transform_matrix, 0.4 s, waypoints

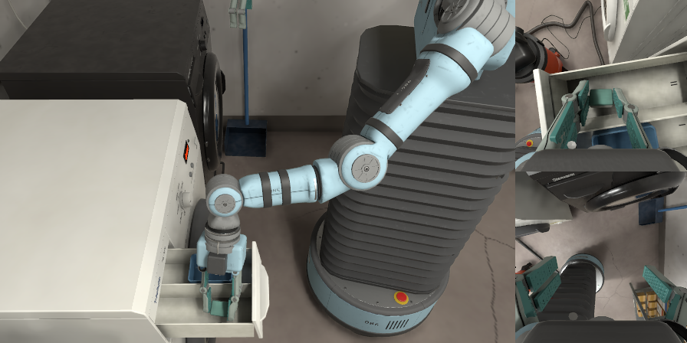R 553 -212 242, 0 0 -100, 0 -100 0, 120. L 399 583 46, -4 42 -91, 100 8 0, 37. Camera 247 922 785, 16 -68 -71, -97 -23 0
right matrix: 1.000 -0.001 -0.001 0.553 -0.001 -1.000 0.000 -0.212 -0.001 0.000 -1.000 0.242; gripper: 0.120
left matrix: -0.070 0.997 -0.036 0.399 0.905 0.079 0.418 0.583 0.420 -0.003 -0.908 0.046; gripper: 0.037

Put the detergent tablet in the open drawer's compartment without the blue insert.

left matrix: -0.070 0.997 -0.032 0.400 0.905 0.077 0.419 0.584 0.420 0.000 -0.907 0.035; gripper: 0.032
